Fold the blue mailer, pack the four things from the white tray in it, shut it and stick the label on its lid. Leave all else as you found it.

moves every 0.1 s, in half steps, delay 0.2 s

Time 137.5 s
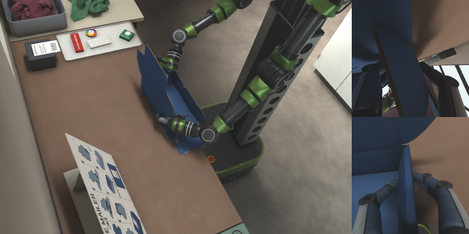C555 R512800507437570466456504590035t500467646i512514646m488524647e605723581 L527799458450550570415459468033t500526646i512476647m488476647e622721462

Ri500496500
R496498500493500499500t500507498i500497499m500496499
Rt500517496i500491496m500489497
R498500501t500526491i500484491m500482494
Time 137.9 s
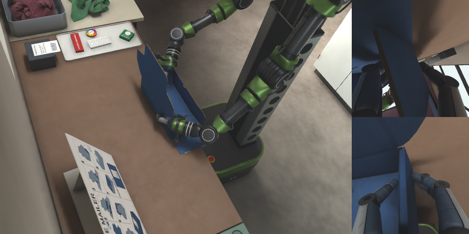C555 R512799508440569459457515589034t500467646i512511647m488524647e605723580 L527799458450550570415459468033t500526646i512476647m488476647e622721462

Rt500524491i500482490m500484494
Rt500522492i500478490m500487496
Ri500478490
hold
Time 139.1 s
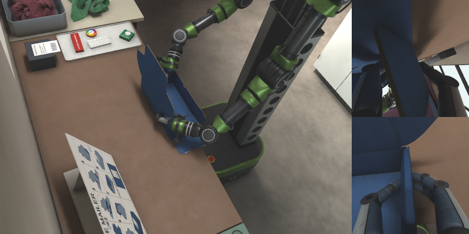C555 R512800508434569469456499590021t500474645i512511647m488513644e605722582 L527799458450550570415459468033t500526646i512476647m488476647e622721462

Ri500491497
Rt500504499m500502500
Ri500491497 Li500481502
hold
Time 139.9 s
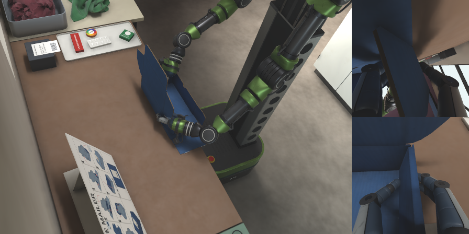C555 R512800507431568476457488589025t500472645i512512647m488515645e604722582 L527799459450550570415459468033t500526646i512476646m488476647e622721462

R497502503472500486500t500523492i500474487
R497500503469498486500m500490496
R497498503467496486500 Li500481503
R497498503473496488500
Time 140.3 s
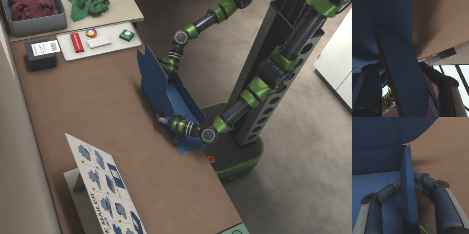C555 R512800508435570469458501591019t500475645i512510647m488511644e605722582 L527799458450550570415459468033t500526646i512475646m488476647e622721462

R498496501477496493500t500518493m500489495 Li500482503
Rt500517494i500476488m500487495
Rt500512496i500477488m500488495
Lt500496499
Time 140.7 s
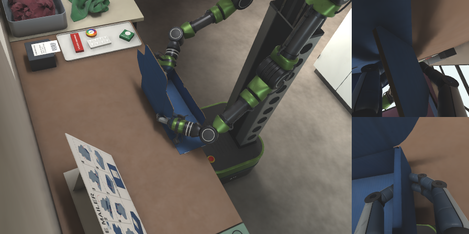C555 R511800509440568458457517589005t500484642i512504645m488508642e604723580 L527799458450550570414459468033t500525646i512475646m488476647e622721462

hold
hold
R503506492508500503500t500511496i500482490m500493497
R503512492515500509500t500506499i500485493m500496499
R505518491523498512500t500503500i500487494m500498500 Li500482504
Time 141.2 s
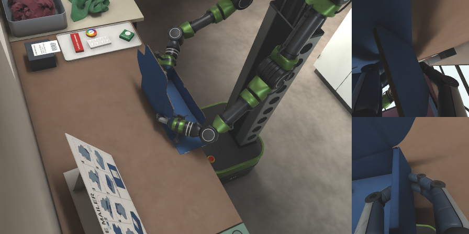C555 R511800509440568457457518588005t500484643i512504645m488507642e604723580 L527799458450550570415459468033t500525645i512475646m488476647e622721462

R505524491528498514500t500500501i500488495
R507528490530498513500i500489495m500499500
R506530489530500513500t500503499i500493498m500503502 Li500482503
R508530488531502514500t500503498i500494498
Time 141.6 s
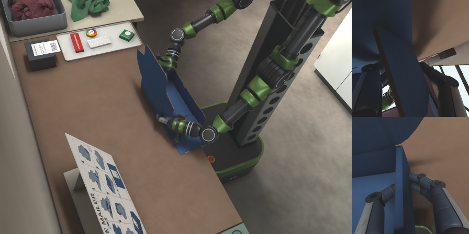C555 R511801509437568464456507590006t500483644i512504646m488507643e604723580 L527799458450551570415459468033t500526646i512475647m488476647e622721462

R507530486531504519500m500504501
R506530484528506522500t500505499i500492498m500500501
R506528484523510522500i500493498 Li500482503
R506530484519510518500m500499500
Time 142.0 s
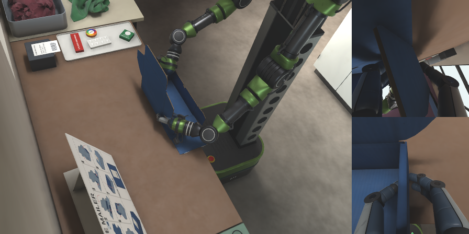C555 R511802509436572471452492587009t500480644i512504646m488509644e603723581 L527799458450551570415458469033t500526646i512476647m488476647e622721462

hold
Rt500507498
R507534490508508512500m500501500
Lt500495498i500481503
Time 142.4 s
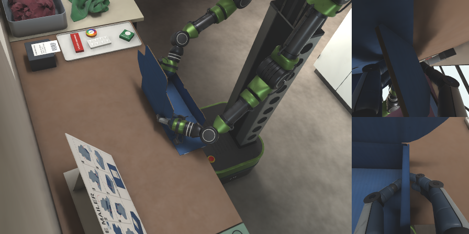C555 R511801508433570477453484587010t500479645i512503647m488509645e603723581 L528799458449551570415458469033t500526646i512476647m488476647e622721461

hold
hold
R504530494 Lt500494499
Rt500502499i500496498 L503514507t500502499i500472501m500493500
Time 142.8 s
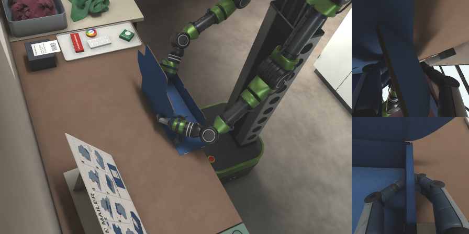C555 R511801508433572480454481587010t500481645i512505647m488509645e603723581 L528799458450551570415458469034t500526645i512476647m488476647e622721461

R504526494t500500501i500499500 L502506504t500503499i500470501
R507506497494504511500t500498500i500501500m500502500 L505496498t500504499i500469500
R513470499486504508500t500497500i500503500m500503500 L515482484t500504500i500468500
R519426502479504503500t500496499i500504499m500504500 L530472464t500504501i500471500
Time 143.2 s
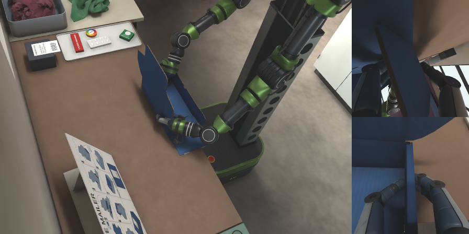C555 R511801508433572481454481587010t500480645i512506647m488509645e603723581 L527799458450551570415458469038t500528645i512475646m488471647e622721462

R526384504472502497500t500497500 L545460444
R533376505472500491500i500503500m500503500 L558450434i500488499
R537404499475502485500t500501501i500509500m500504501 L560440429i500509500
R540440482486502480500t500503501i500510500m500505502 L555448429496502502500i500520500
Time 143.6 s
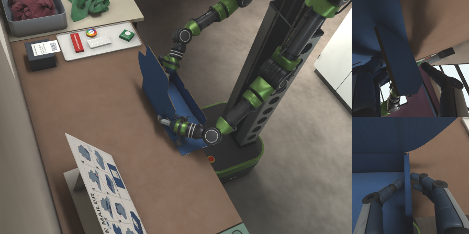C555 R513793508434571475455489589018t500476644i512509647m488513645e608722585 L530795453450551570415458469057t500533645i512447647m488469647e627722464

R544468458496502471500t500504501 L546464426490504502500i500521500
R543490441508502470500i500504500 L532488426468510508500
R531510433523502469500t500501500 L515510423434520515500
R517538435538502476500m500501500 L501526420399530524500i500503500
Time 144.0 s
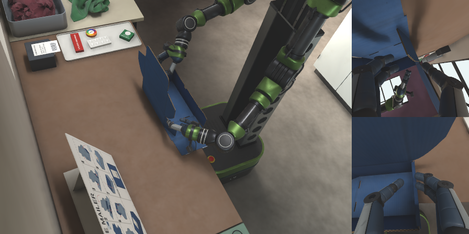C555 R521780504444577469456504589022t500479646i512519647m488518646e611721588 L540786440450553568415456471050t500533645i512464647m488469647e631722464

R503566444548502485500 L489532419374538531500
R498590457545502493500 L481524421367540537500
R497602475 L478510422374540538500
R500596491 L474494424382540541500
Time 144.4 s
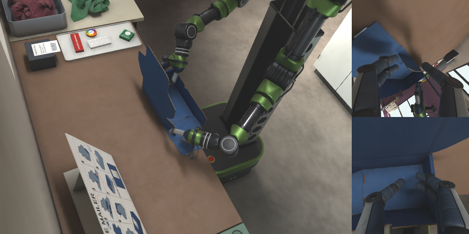C555 R524785495453587483456494590022t500480646i512519647m488519647e601723582 L541790428450573546419442506048t500533645i512468647m488469647e630722463

R503576501504500498500 L471480423387544541500
R503552503 L469468428388548538500
R503536503 L467460438391552536500
R502528505 L466456454395554535500
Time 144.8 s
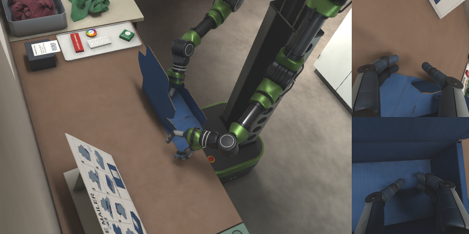C555 R523801492454589495457483588023t500480646i512519647m488519647e594723574 L536791414439579505440450562048t500533645i512468647m488469647e631722463

L465452472397556534500
R502526508t500495502 L464448488398558536500
Rt500494503 L464442499399562539500
Rt500493504 L469444505400566541500
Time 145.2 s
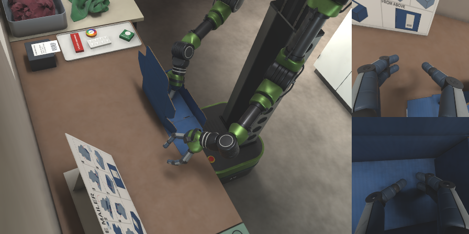C555 R523802491454589494457484589019t500484643i512519647m488520646e593723573 L531784404422560482470489595048t500533645i512468647m488469647e629722461

Rt500492504m500498501 L475452512405570541500
Rt500491504 L484462523408572540500
Rt500490504 L491472539410576539500
Rt500489505 L502478552411578541500
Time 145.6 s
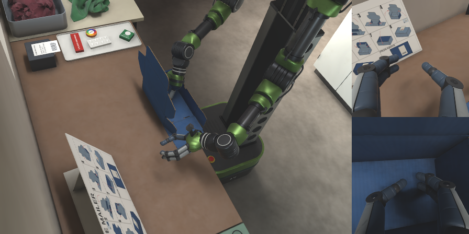C555 R523802491454589494457484589019t500484644i512519647m488521646e593723573 L526774404406531488501541591048t500533645i512468647m488469647e628721459

Rt500488505m500497501 L511484563414582542500
Rt500487505 L525492564416584543500
Rt500486504m500497500 L538498555421588543500
Rt500485504 L556512551423592544500
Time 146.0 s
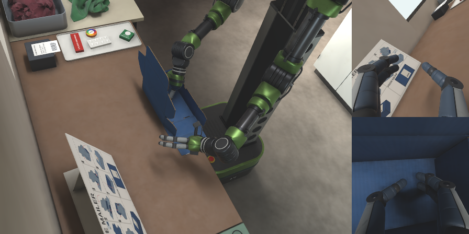C555 R524802491454589494457484589019t500484644i512519647m488520647e593723573 L525770412402510520519582555048t500533645i512468647m488469647e625720456

Rt500485504 L575528549421600545500
Rt500484504 L583542548425602543500
Rt500483505 L578552546431596541500
L549556535441580536500
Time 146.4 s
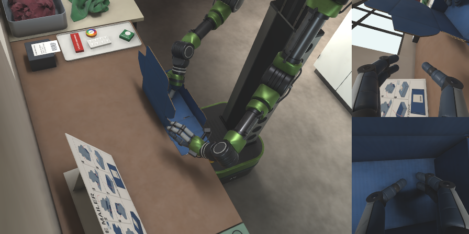C555 R523802491454589494457484589019t500483645i512519647m488519647e593723574 L534771422422506562511599504048t500533645i512468647m488469647e623719452

Rt500482505 L510560526453560532500
Rt500481504 L474560516465544529500
Rt500480504m500498499 L452556511474530525500
L452544506482518519500
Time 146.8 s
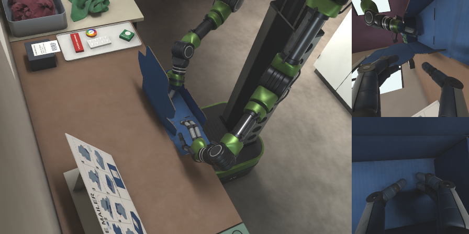C555 R523802491454589493457484589019t500483645i512519647m488519647e593723574 L544779429456520587483594471048t500533645i512468647m488469647e619718448

Rt500479505 L469528503
Rt500479505
Rt500478505
Rm500499500
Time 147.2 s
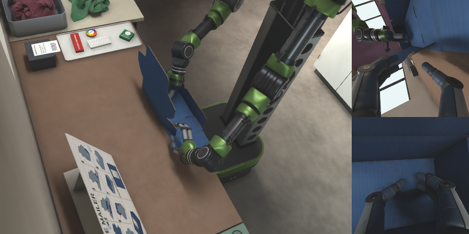C555 R523802491454589493456484589020t500483644i512519647m488519646e593723574 L538787431466525591468587464048t500533645i512468647m488469647e611713442

Rt500477505
Rt500476505 L497500499
hold
Rt500475505
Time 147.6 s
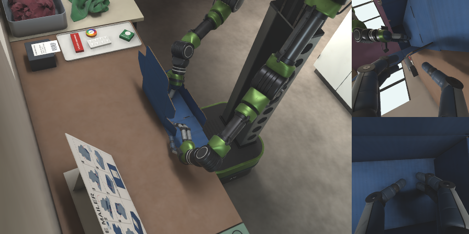C555 R523802492454589493457484589020t500482644i512519647m488518646e593723574 L538788431465526590467587463048t500533645i512468647m488469647e611713442

Rt500474505m500500501 L499500498
L499500498
Rt500474505m500501500
Rt500474505
hold
Rt500473505
L503500501498502501500
L519498509493506503500
L541496518485510507500
L552494522482512508500
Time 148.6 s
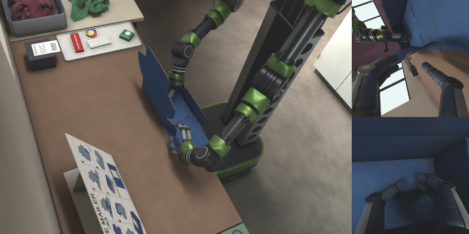C555 R523802492454589493457485589020t500482644i512519647m488519646e593723574 L538788431466526590467587462048t500533645i512468647m488469647e612714443

Rt500472505 L546494528484512507500
L503500545489508505500
L465510567496502500500
L467510587502488490500
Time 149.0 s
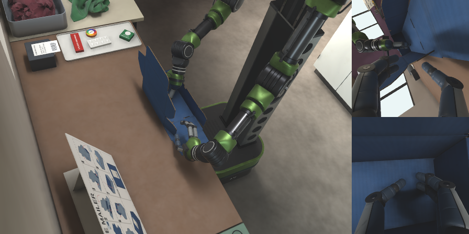C555 R523802492454589493457485589020t500482645i512519647m488519646e593723574 L545787434469532589462582457048t500533645i512468647m488469647e619718450

L492506598510474482500
L513500602515462475500
R502528505t500472505 L507496598518458472500
L482496592519458474500
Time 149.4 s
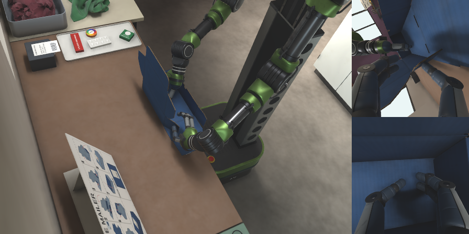C555 R523802492454589493457485589021t500482645i512519647m488519646e593723574 L541788446467534588466583455048t500533645i512468647m488469647e623721459

Rt500472504 L453498581520458477500
Rt500472504 L426500560527452481500
L412502538533448485500t500499501
Rt500472504 L430502519526460490500
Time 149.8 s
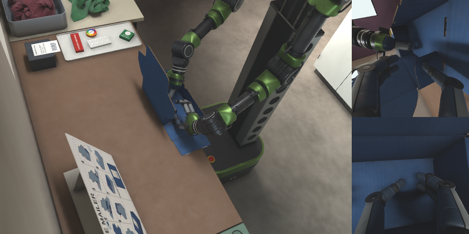C555 R523802492454589493457485589021t500481645i512519647m488519646e593723574 L538787463450532581491591459048t500534645i512468647m488469647e634723470

L459498506517476494500
L493476499512486497500t500499500
Rt500471504 L514450498512488497500
L537430494515482495500
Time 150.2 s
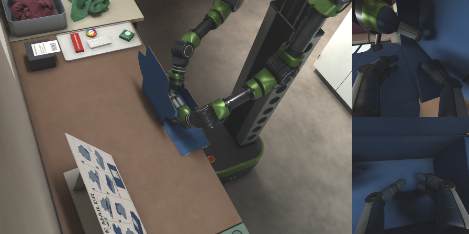C555 R523802492454589493457485589021t500481645i512519647m488519646e593723574 L528787466436525573504596471048t500533646i512468647m488469647e632723470

L554426488521480493500t500499499
L578444469523480494500
L597470447524482495500t500501500
L617492424523482496500
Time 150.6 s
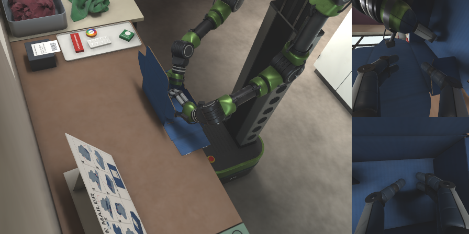C555 R523802492454589493457485589022t500481645i512519647m488519646e593723574 L533777465430521568509597478047t500532646i512468647m488469647e640723474

L631502411523484496500
L639514410524482495500
L641526418526482495500
L634550443534480493500
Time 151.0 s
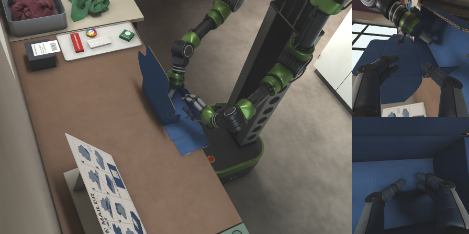C555 R523802492454589493457485589022t500481645i512519647m488519646e593723574 L550773455424515563513599492047t500533646i512468647m488469647e646723481

L619566476540478491500
L574572528541482492500
L526566567536488492500
L477546570524498495500
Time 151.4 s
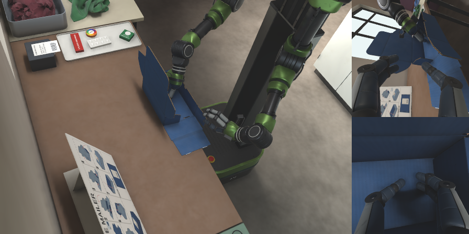C555 R523802492454589493457485589022t500481645i512519647m488519646e593723574 L572779445417508556517598511048t500533646i512468647m488469647e643723485

L445526543512510497500
L419510506500524500500
L404502482491538504500
L395498491484548507500
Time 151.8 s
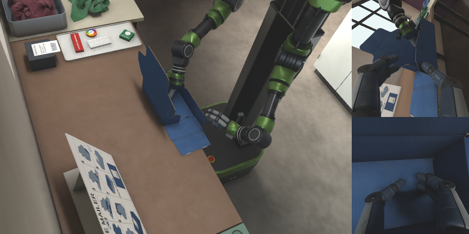C555 R523802492454589493457485589022t500480645i512519647m488519646e593723574 L573787454415501553519595527048t500533646i512468647m488469647e644723485

L396494517477552513500
L413492551472556515500
L436490577470558516500
L465492593468556517500
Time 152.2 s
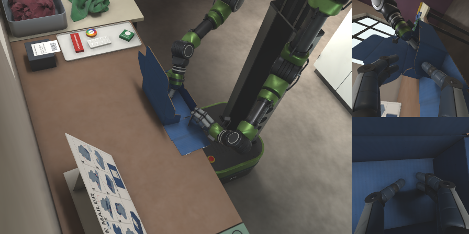C555 R523802492454589493457484589022t500481645i512519647m488519646e593723574 L558787454430503572520597515048t500533646i512468647m488469647e636723470

L488494598469554514500
L511500592472546511500
L525502579476536509500t500499499
L524502553483522506500
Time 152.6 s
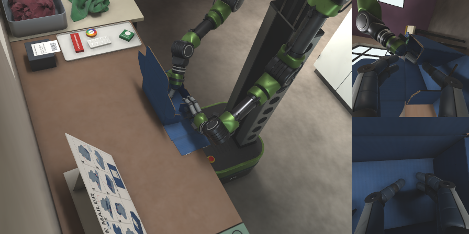C555 R523802492454589493457485589022t500481645i512519647m488519646e593723574 L550786468456512589512599493048t500533646i512468647m488469647e632723468

L512496525
L489470496494500501500
L472442478495494498500
L465428461493488499500
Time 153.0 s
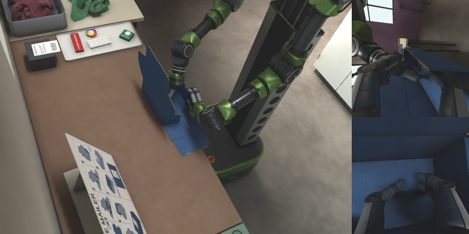C555 R523802492454589493457485589022t500481645i512519647m488519646e593723574 L554786478469522593506598479048t500533645i512468647m488469647e637723472

L474434448496484500500t500499501
L516460429502478499500t500500501
L559484407513474499500
Rt500472504 L599506389520466495500
